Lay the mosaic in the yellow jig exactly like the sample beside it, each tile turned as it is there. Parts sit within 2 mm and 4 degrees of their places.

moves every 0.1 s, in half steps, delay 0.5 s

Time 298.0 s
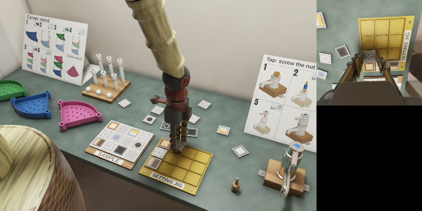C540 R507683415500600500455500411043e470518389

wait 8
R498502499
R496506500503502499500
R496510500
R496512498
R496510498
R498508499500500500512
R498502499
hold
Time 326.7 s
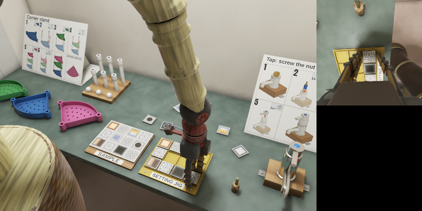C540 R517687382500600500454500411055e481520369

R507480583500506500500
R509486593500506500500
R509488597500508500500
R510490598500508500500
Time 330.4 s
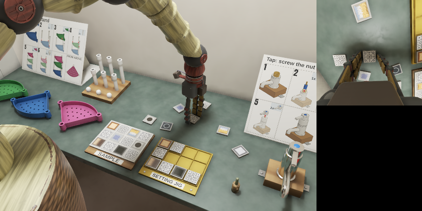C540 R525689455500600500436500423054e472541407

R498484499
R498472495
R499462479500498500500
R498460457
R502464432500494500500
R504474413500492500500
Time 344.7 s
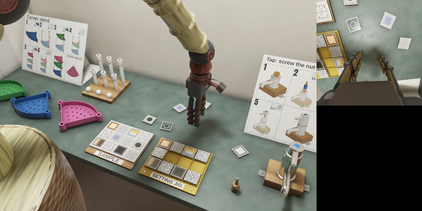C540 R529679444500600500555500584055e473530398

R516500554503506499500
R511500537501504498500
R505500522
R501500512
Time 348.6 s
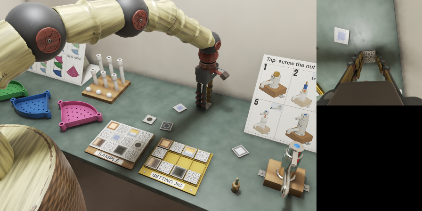C540 R540689476500600500565500576043e475564414

R470474419499528502500
R466484408499536502500
R464488405499542502500
R462490404499548502500
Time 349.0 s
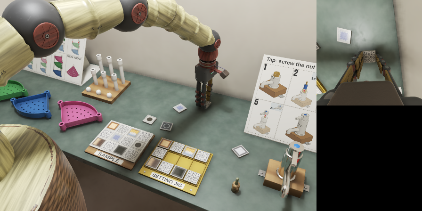C540 R540686475500600500566500575043e475558413

R464490405499550502500
R465494403497550501500
R465496403497550501500
R463496402499550502500
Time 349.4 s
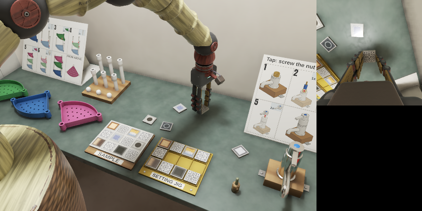C540 R534681459501600501580499560043e474540406

R464496405499550502500
R463500402499550502500
R464502405497550501500
R467504416497546501500
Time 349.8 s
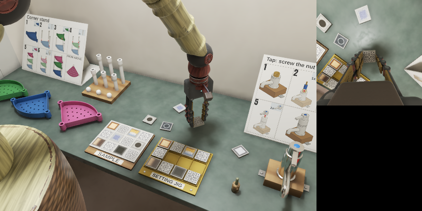C540 R526680438501600501596499528043e474528397

R473504427500538500500
R477506442500530500500
R482508458499522502500
R490506475497514501500
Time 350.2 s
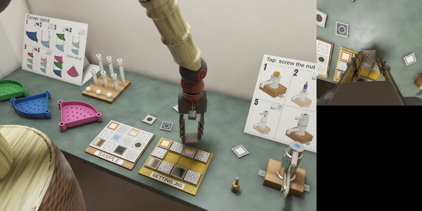C540 R519680417500600501599500490043e474520387

R493506488498508499500
hold
hold
Re513502504
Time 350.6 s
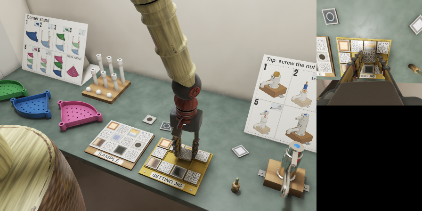C540 R513682401501600501592500461043e474517380

R499496497
hold
hold
hold
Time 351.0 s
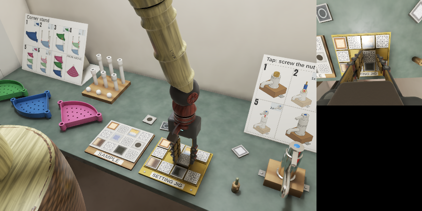C540 R512684398500600500589500454043e475518379

hold
hold
hold
hold
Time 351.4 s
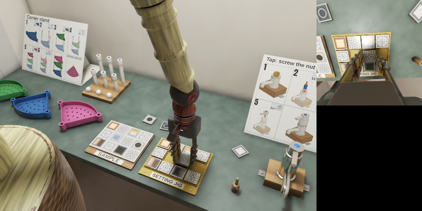C540 R512684398500600500589500454043e476517379

R500496500
hold
hold
hold
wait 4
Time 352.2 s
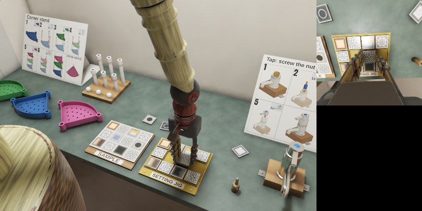C540 R512684398500600500589500455043e476517379

hold
R496500498
R496504498
R496508498
R496510498
R496508498
R498504499502500501512
R498500499
R499498497500500500500
hold
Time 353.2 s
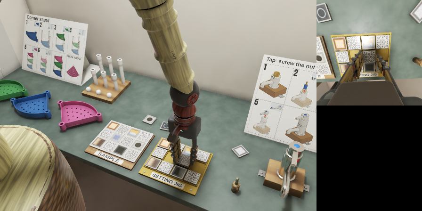C540 R512685398500600500589500455043e476518380

hold
hold
hold
hold
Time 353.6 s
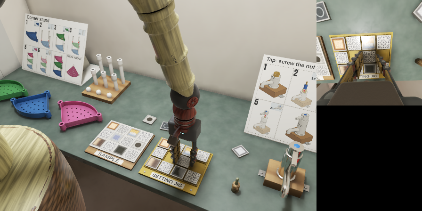C540 R512687398500600501589500455043e477520380

hold
hold
R496486498
R497476501
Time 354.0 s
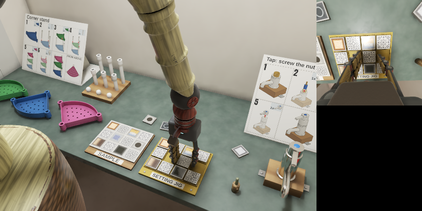C540 R512687398500600500589500454055e477520380

R499466520500502500500
R498466541500506500500
R501472567500510500500
R499480584500512500500
R501486596500516500500
R499490599500518500500
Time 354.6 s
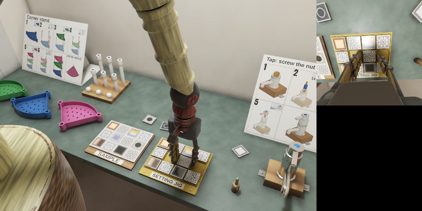C540 R512685399500600500589500454055e476518380

R499492599500520500500
R501492600502522501500
R500494602502522501500
R500496602503522499500
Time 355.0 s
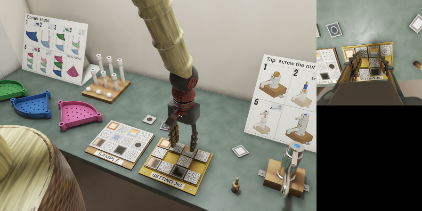C540 R512680412500600500586500449055e472516386

R498500601503520499500
R499500599502520501500
R499500590502520501500
R500500578503518499500
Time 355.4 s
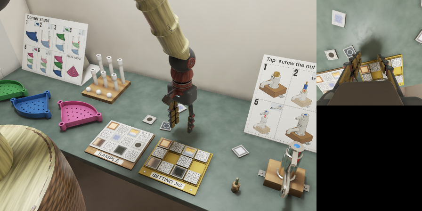C540 R512679434500600499577500436055e468521398

R499500557503512499500
R500500542501508498500
R499500524501506498500
R498500513
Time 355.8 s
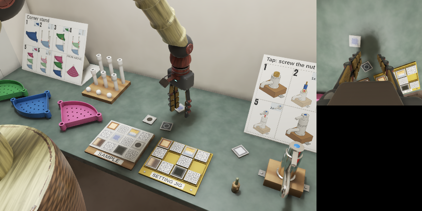C540 R513679457499600499566500425055e465529408

hold
hold
hold
hold
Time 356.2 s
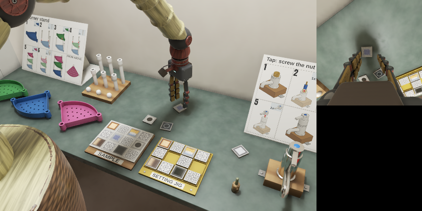C540 R513680471500600499558500419055e463536415

hold
hold
hold
hold
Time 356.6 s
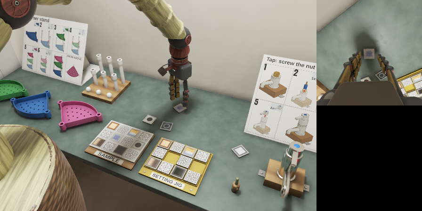C540 R513681473500600500557500418055e463537415

hold
R496506498500502500500
R496516498
R496526498
R498528499
R497524496502502501500
R495518496502502501483
R497508496
hold
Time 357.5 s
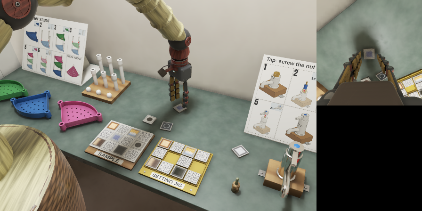C540 R513683473500600500556500417055e463539416

R498496499
hold
hold
hold
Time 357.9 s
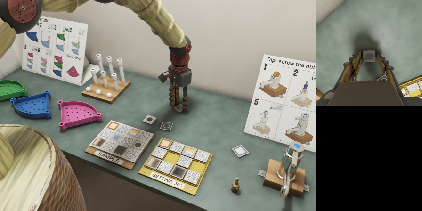C540 R513689472499600500555500417055e464544416

R499496497
hold
hold
hold
R498486499
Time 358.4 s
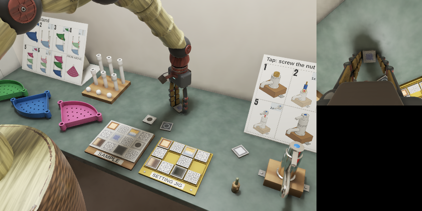C540 R513690473499600500556501417055e464544417

R498474495499498497500
R494464480
R489464459500496500500
R487468436500492500500
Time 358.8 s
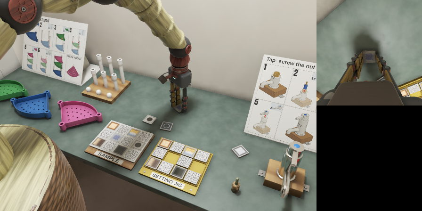C540 R513690472499600500556501417043e465544417

R486474418500488500500
R483482407499484502500
R482486405497480501500
R481490402497478501500
